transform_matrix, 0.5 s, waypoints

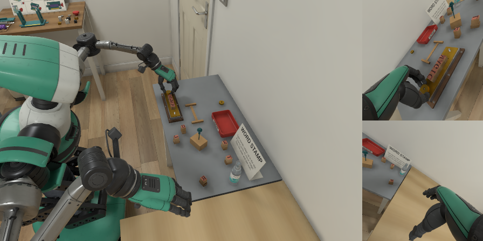R 491 -359 226, 0 0 -100, 100 0 0, 96, tips 15 -12 123, 21 106 124, 4 106 125, -13 107 122, -28 104 102. L 536 303 43, 0 0 -100, -94 34 0, 22, tips 17 -29 124, 23 -66 125, 6 -66 125, -10 -40 61, -21 -40 55. Camera 521 -605 765, 6 69 -72, 99 -10 -1
right matrix: 0.000 1.000 0.000 0.491 1.000 0.000 0.000 -0.359 0.000 0.000 -1.000 0.226; gripper: 0.096; thumb: 0.015 -0.012 0.123; index: 0.021 0.106 0.124; middle: 0.004 0.106 0.125; ring: -0.013 0.107 0.122; little: -0.028 0.104 0.102
left matrix: -0.340 -0.940 -0.001 0.536 -0.940 0.340 0.000 0.303 0.000 0.001 -1.000 0.043; gripper: 0.022; thumb: 0.017 -0.029 0.124; index: 0.023 -0.066 0.125; middle: 0.006 -0.066 0.125; ring: -0.010 -0.040 0.061; little: -0.021 -0.040 0.055

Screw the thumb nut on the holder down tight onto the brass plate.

right matrix: 0.000 1.000 0.000 0.490 1.000 0.000 0.000 -0.358 0.000 0.000 -1.000 0.226
left matrix: 0.634 -0.773 -0.003 0.537 -0.773 -0.634 -0.004 0.302 0.001 0.005 -1.000 0.043; gripper: 0.020; thumb: 0.017 -0.030 0.124; middle: 0.005 -0.066 0.124
